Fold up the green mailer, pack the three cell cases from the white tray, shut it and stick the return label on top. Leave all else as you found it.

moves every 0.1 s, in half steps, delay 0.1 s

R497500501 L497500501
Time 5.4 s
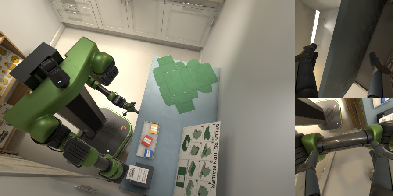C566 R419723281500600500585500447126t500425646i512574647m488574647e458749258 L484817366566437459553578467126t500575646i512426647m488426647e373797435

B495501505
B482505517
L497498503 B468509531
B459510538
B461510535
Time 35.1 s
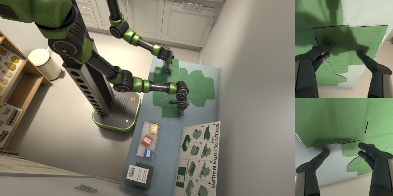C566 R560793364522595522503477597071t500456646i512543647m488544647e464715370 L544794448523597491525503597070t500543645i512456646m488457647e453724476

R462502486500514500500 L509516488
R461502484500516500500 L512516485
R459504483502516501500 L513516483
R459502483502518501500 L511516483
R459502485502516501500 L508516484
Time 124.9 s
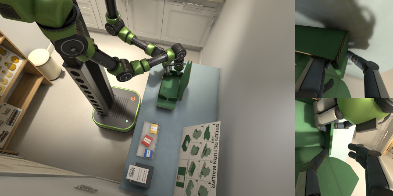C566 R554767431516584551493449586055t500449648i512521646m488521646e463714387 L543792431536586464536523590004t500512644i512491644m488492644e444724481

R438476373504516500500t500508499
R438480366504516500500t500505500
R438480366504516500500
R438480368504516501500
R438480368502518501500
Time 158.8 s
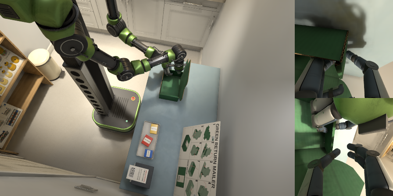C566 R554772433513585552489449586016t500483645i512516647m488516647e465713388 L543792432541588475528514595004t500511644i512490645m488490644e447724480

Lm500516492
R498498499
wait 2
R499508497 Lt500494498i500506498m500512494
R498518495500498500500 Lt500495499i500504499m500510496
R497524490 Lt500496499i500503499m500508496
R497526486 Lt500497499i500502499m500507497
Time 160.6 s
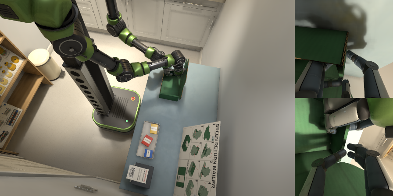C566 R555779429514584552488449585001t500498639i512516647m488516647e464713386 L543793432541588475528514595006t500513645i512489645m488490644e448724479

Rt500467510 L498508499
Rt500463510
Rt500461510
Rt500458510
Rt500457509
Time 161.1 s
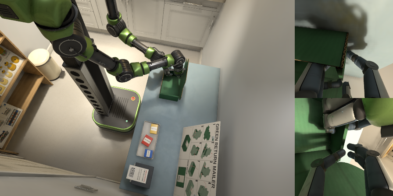C566 R554779430514584553488449585004t500495640i512516647m488516647e464713386 L543793432541588475528514595006t500513645i512490646m488490644e448724479

Rt500456509
hold
Rt500457508
hold
hold
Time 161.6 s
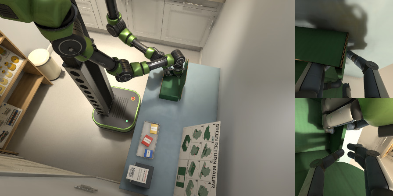C566 R554778430514584553487449585006t500493641i512516647m488516647e464714386 L543793432541588475528514595006t500513645i512490646m488490645e448724479

R493516506 Lt500498499i500501500m500503499
R497498514 Lt500499500i500501500m500501500
R500478523 Lt500502500i500498500m500499500
R503462527 Lt500503500i500497500m500497500
R505446517 Lt500504500i500495500m500496500
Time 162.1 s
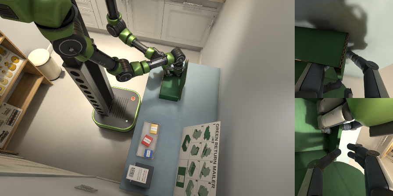C566 R554776432513584552488449585017t500482645i512516647m488516647e464713387 L543793432540588475528514595008t500514645i512489646m488489645e448724479

R498434499500502500500t500472500i500506500m500506500 Lt500508500i500490500m500491500
R483438464496506500500t500497498i500512500m500512500 Li500488500m500491501
R462454429489512500500t500515497 Lt500506500i500487501
R450474403485516501500t500520498 Li500490501m500495501
R446484393485518501500t500515498 L496494500t500502500i500496501m500496501
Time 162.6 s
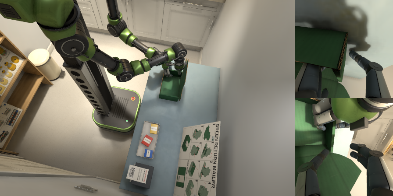C566 R553765429514586550491451587052t500455647i512525647m488525647e462714386 L543794432540588475528514595027t500523645i512477646m488480646e447724479

R447486389485518501500 L493474502i500501501
R448488387482518502500 L490452503t500501500
R448488387482518502500 L488434504
R448490387482518502500t500496500i500505500m500505500 L483424505499500502500
R451496384482518502500t500488500i500513500m500513500 L478412507494504511500
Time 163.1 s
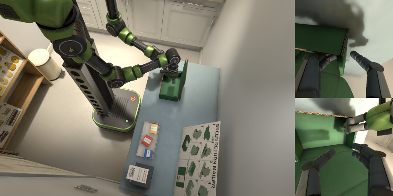C566 R543762407519591538502461592041t500470645i512528647m488528647e451720379 L542788432540588475528514595032t500525645i512475647m488476646e446724481

R454504381482516504500t500484500i500516500m500517500 L476406508486506520500t500497500i500504499m500503500
R459510379481514506500 L483432506477496521500t500496499i500505499m500503499
R460514377482512508500 L492466504472484519500t500498500i500503500m500502500
R462514377482512508500 L499494502468472516500t500495499i500504499m500504499
R462514377480512508500m500501500 L502506501467466514500t500500501i500500501m500500501
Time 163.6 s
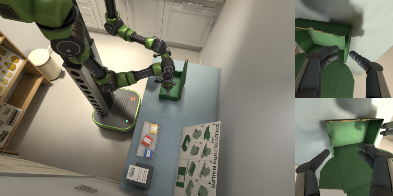C566 R535763384520595525513472595072t500455645i512544647m488544647e442722374 L538774433532589467525526593026t500522645i512479646m488479646e443724482

R460514377480514508500 L504510501468464512500
R460514377481514506500i500501500 L504510501470462512500
R452516380483514505500 L503508503470462512500
R445518384488516504500 L505506504470462512500
R439520388490518505500 L504506506471462515500
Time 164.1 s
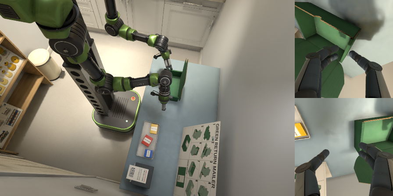C566 R527766359517598512522485596074t500454645i512545647m488545647e436723371 L539775433533583456499547588026t500522646i512479647m488479647e444724481

R436520389490520505500 L506506507471462515500
R438520392490520503500 L506504507471460515500
R436520391490520503500 L506504507471460515500
R438520392490518503500 L507502509473460516500
R436520391490518503500 L507500509473460516500
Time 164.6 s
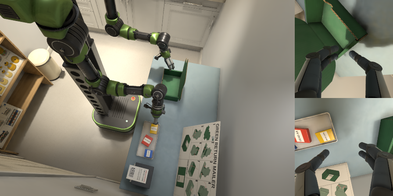C566 R516770336516599504535491593074t500454645i512545647m488545647e429724370 L541776434538577449472562573026t500522646i512479647m488479647e444724480

R436520391490518505500 L507500511473460516500
R436520391490518505500 L507500511473460516500
R436520391490520503500 L506500513472462517500
R439520399492518504500 L506498513474462518500
R455514426493514502500 L507496515474462518500
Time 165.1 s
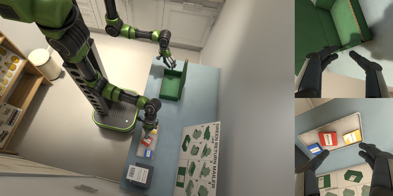C566 R503774315513599497546497589074t500454645i512545647m488545647e426724370 L543776436544572447448569550026t500522646i512479647m488479647e444724480

R473508458 L507496515474462518500
L507496515474462518500
L506496517473462520500
L505496517473462520500
L506494519473462520500
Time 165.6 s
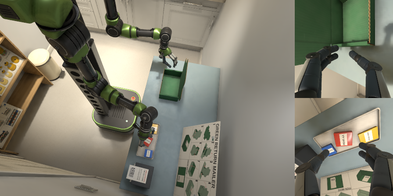C566 R498776305512599493551500586074t500454645i512545647m488545647e426724369 L545776439549569447429568521026t500522646i512479647m488479647e444724479

L505494517473462522500
L504492518475462523500
L504492518475464523500
L504492518475464523500
L503492520472466524500
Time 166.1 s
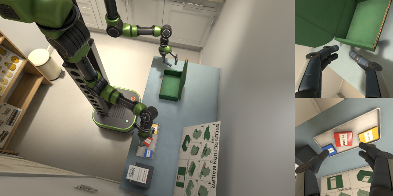C566 R498776305512599493551500586074t500454645i512545647m488545647e426724369 L546775442553567448418557490026t500522646i512479647m488479647e444724479

L503490520472464524500
L501488520472466524500
L501488522472466524500
L501488522471468526500
L501486522471468526500
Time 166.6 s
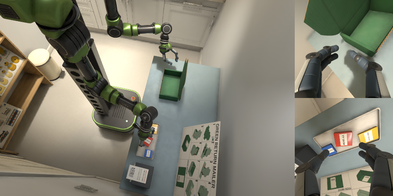C566 R498776305512599493551500586074t500454645i512545647m488545647e426724369 L547773446555566448416539461026t500522646i512479647m488479647e445724479

L501484522471468526500
L499484521471470528500
L498482523469470527500
L498480523469472527500
L497478525469472527500
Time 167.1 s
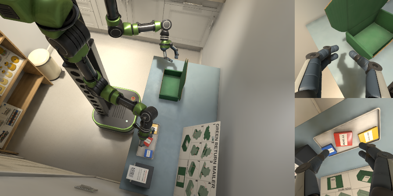C566 R498776305512599493551500586074t500454645i512545647m488545647e426724369 L547770450554566447422513438026t500522646i512479647m488479647e446724478

L495478524469472527500
L494476523466474528500
L494476523466474528500
L493472525464476527500
L494472523465478525500
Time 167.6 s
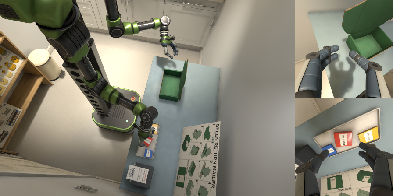C566 R498776305512599493551500586074t500454645i512545647m488545647e426724369 L547766454552564443436485425026t500522646i512479647m488479647e446724478

L496478518474486518500
L496486511
hold
hold
hold
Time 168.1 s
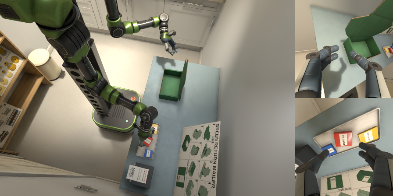C566 R498776305512599493551500586074t500454645i512545647m488545647e426724369 L546762458550560438446465423026t500522646i512479647m488479647e446724478

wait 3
R497498501
hold
hold
R501538503500502500500t500502500i500499500m500499500
R503572503t500506500i500496500m500496500
R502588505t500502500i500499500m500499500
R501574503500502500500t500507500i500495500m500494500
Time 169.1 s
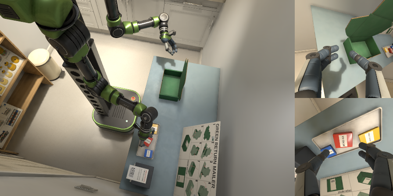C566 R498781305512599493552500585072t500456645i512544647m488544647e427724369 L546762458550560438446465423026t500522646i512479647m488479647e446724478

R499554502t500499500i500499500m500498500
R498538499t500499500
R497528501t500498500
R497524501
R497516501
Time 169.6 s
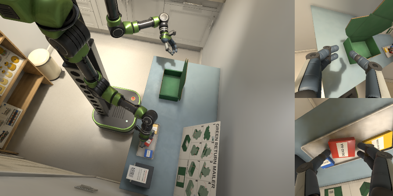C566 R498792305512599493553500585067t500457645i512542647m488541647e428724368 L546762458550560438446465423026t500522646i512479647m488479647e446724478

hold
hold
Rt500504500i500496500m500496500
Rt500505500i500495500m500495500
Rt500505500m500495500
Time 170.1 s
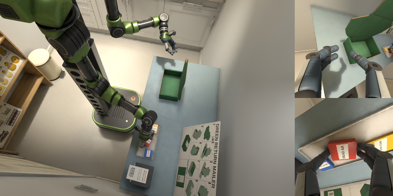C566 R498794306512599493553500585065t500459645i512541646m488540647e428724368 L546762458550560438446465423026t500522646i512479647m488479647e446724478

Rt500499500i500495500m500499500
Rt500499500i500495500
hold
Rt500503500i500498500m500498500
Rt500509499i500495500m500494499
Rt500514498i500491499m500490499
Rt500513498i500489499m500489498
R496500499t500513498i500487499m500487498
R496484499m500486498
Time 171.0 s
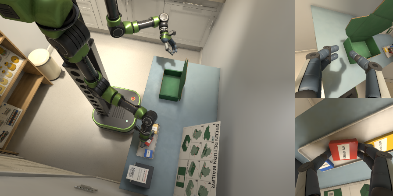C566 R499794306512599493553499585059t500462645i512539646m488538647e428724368 L546762458550560438446465423026t500522646i512479647m488479647e446724478

R496464499
R498432499i500489499
R497406501
R497388501
R497388501
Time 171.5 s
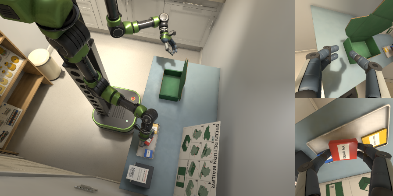C566 R498784305512599493553500585059t500462645i512538646m488538647e427724369 L546762457550560438446465423026t500522646i512479647m488479647e446724478

R497416501
hold
hold
hold
hold
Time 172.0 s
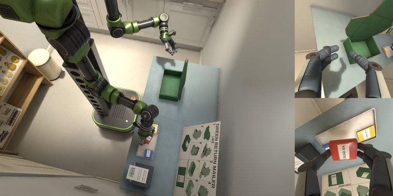C566 R498771305512599493553500585059t500462645i512538646m488538647e427724369 L546762458550560438446465423026t500522646i512479647m488479647e446724478

hold
R521498542499490497500
R544496582500480496500
R563496619498472495500
R569498632498470495500
R569498636498468493500
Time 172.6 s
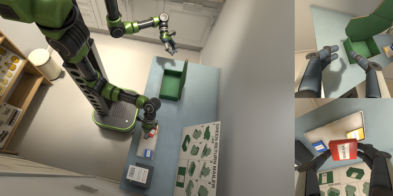C566 R505771317514599493544500590059t500462645i512538646m488538647e426724370 L546762457550560438446465423026t500522646i512479647m488479647e446724478

R571498637500468494500
R572498635500468494500
R572496635500468494500
R572498635501466492500
R571498637501466492500
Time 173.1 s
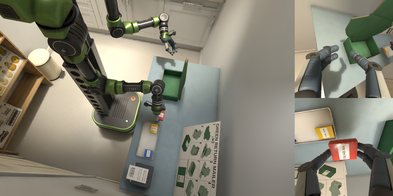C566 R520771344519598495524500597059t500462645i512538646m488538647e427724371 L546762458550560438446465423026t500522646i512479647m488479647e446724478

R571496637501466492500
R570496634500470494500
R564498628500484494500
R557502617500500494500
R553504611500512494500
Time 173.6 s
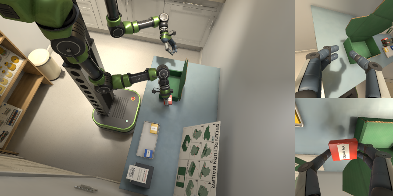C566 R534771370524597498506501600059t500462645i512538646m488538647e435724373 L546762458550560438446465423026t500522646i512479647m488479647e446724478

R548504607500518494500
R549504605500520494500
R546508602501520496500
R543528591502514501500
R540554572505508510500
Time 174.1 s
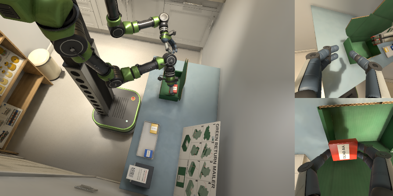C566 R544772391527596494518501598059t500462645i512538646m488538647e449720380 L546762458550560438446465423026t500522646i512479647m488479647e446724478

R532590546506504519500
R525612520506502525500
R513602505505500521500
R503576499t500510499i500491499m500490499
R496542499t500503500i500497500m500497500
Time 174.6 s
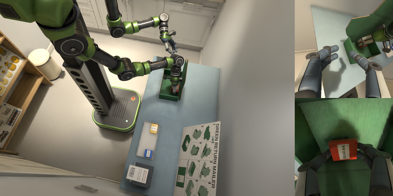C566 R550790398515599496520501598059t500462645i512538646m488538647e466712388 L546762458550560438446465423026t500522646i512479647m488479647e446724478

Rt500499500i500501500m500501500
Rt500498500i500502500m500502500 L496498499
R496500499t500498500i500503500m500503500
Rm500502500
R499496497
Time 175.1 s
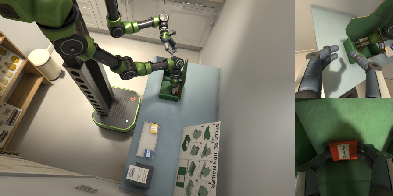C566 R549794398514599497520500598064t500459645i512540647m488540647e469711388 L546762458550560438446465423026t500522646i512479647m488479647e446724478

R499472497499500497500
R496446499498500493500t500499500
R489422500498500489500
R482412502497500484500
R478408502496500482500
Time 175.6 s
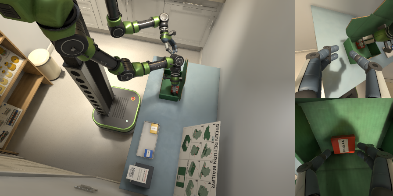C566 R549786398517598496520500598066t500458645i512541647m488541647e465713387 L546762458550560438446465423026t500522646i512479647m488479647e446724478

R474412495497500480500t500496500i500503500m500504500
R466432464497494486500
R457458425498488493500i500503500m500503500
R448478391499482502500
R443486377500480504500
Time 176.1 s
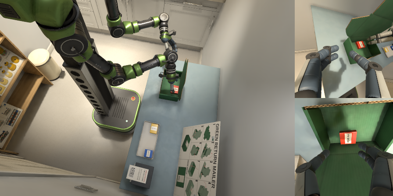C566 R544772393527596496516500599072t500455645i512544647m488544647e452719383 L546762458550560438446465423026t500522646i512479647m488479647e446724478

R443488372500478504500
R442490374500480504500
R440498378499488504500
R440504384498498506500
R439510388500506506500
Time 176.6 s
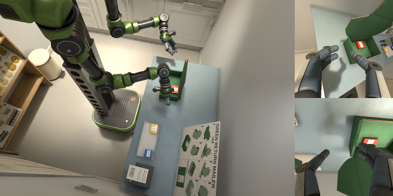C566 R533771368524597500504499600073t500455645i512544647m488544647e436723373 L546762458550560438446465423026t500522646i512479647m488479647e446724478

R439512388499508508500
R437514387499510508500
R437514387499510508500
R436514389500510506500
R438514390500510506500
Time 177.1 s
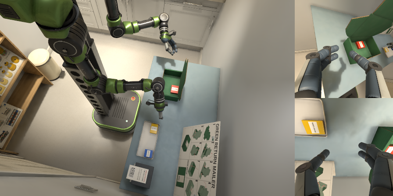C566 R521774346518598499509499600073t500455645i512544647m488544647e427724371 L546762458550560438446465423026t500522646i512479647m488479647e446724478

R438514390499510508500
R441512395497508508500
R456508424498506506500
R473504458
hold
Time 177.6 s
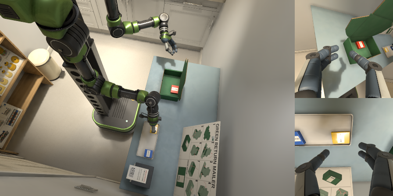C566 R510776326514599498515499599073t500455645i512544647m488544647e423724371 L546762458550560438446465423026t500522646i512479647m488479647e446724478

hold
hold
hold
R499536502502508511500
R501572503505512521500
R501588503503512520500
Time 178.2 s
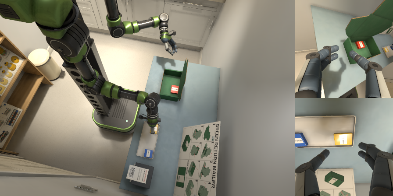C566 R510779326511599498517500599073t500455645i512544647m488544647e423724371 L546762458550560438446465423026t500522646i512479647m488479647e447724478

R500578500501508513500
R496556499
R495536496
R495520492
R494508487
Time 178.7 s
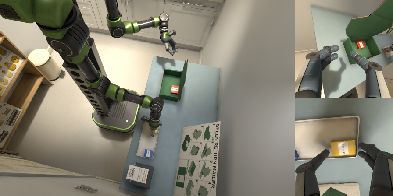C566 R510792325503600499521500598073t500455645i512544647m488544647e430724369 L546762458550560438446465423026t500522646i512479647m488479647e446724478

R495502485
R495500483
R495500483
R495502483
R494508487
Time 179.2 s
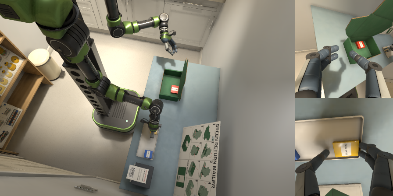C566 R509793322503600499521500598073t500455645i512545647m488545647e430724369 L546762458550560438446465423026t500522646i512479647m488479647e446724478

R495514490
R496514494i500498500
Rt500504500i500499501m500499500
Rt500505500m500499500
Rt500505500
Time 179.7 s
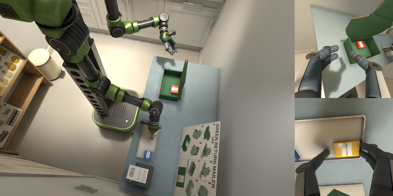C566 R509793321504600500521499598074t500456645i512548646m488547646e431724368 L546762458550560438446465423026t500522646i512479647m488479647e447724478

Rt500505500i500498501m500499500
Rt500505500i500498501m500499500
Rt500505500i500498501
Rt500505500
Rt500505500
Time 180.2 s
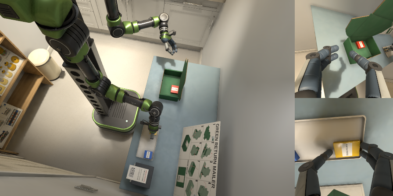C566 R509793321504600501521498598067t500464645i512548646m488547646e431724368 L546762458550560438446465423026t500522646i512479647m488479647e447724478

Rt500505500
Rt500505500
Rt500505500
Rt500501500
Rt500504499i500494501m500494501
Rt500504499i500493501
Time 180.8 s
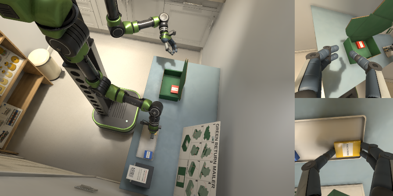C566 R509793321504600501521498598061t500470645i512548646m488548646e431724368 L546762458550560438446465423026t500522646i512479647m488479647e447724478

R496508500t500505499i500492501m500493500
R496492499494500498500
R496470499494500493500
R496438499495500490500
R496408500496500488500t500505499i500494500m500495500
R493390502496500488500t500506499i500495500m500495500
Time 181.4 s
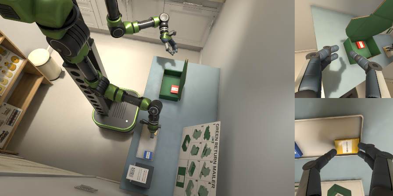C566 R509788321507600499521499598050t500474645i512541647m488542646e429724369 L546762457550560438446465423026t500522646i512479647m488479647e447724478

R495388502496500488500t500501501i500497500m500497500
R495420502t500502501i500495500m500495500
Rt500502501i500495500m500495500
R498484499t500504500i500495500
Rt500504500i500495500m500495500
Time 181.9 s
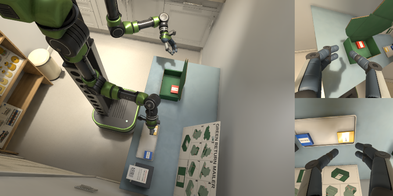C566 R508772321513599497521500598040t500479645i512535647m488535646e424724371 L546762458550560438446465423026t500522646i512479647m488479647e446724478

Rt500504500i500495500m500495500
Rt500504500i500495500m500495500
Rt500504500i500495500m500495500
Rt500504500i500495500m500496500
Rt500504500i500495500m500496500
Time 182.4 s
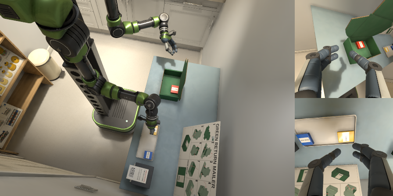C566 R508771321513599497521500598027t500485645i512528647m488529646e424724371 L546762458550560438446465423026t500522646i512479647m488479647e446724478

Rt500504500i500495500m500496500
Rt500504500i500495500m500496500
Rt500504500i500495500m500496500
Rt500504500i500495500m500496500
Rt500504500i500495500m500496500
